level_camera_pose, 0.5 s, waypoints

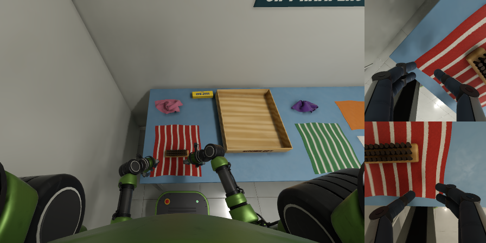R 67 908 235, -6 100 5, 99 5 9, 39, tips 0 -28 145, 12 28 147, -12 28 146. L -183 926 203, 0 100 0, 74 0 67, 34, tips 0 26 145, 12 -25 147, -12 -25 147. Base. Head 0 60. Camera 998, 0 87 50, 100 0 0
R517727309494600505599505509039t500500500i500500500m500500500 L454732301500600500574500567034t500500500i500500500m500500500 B500500500 E500500

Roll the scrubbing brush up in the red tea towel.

R520730304498600503596503473036t500502500i500499501m500499501 L454732301500600500574500567033
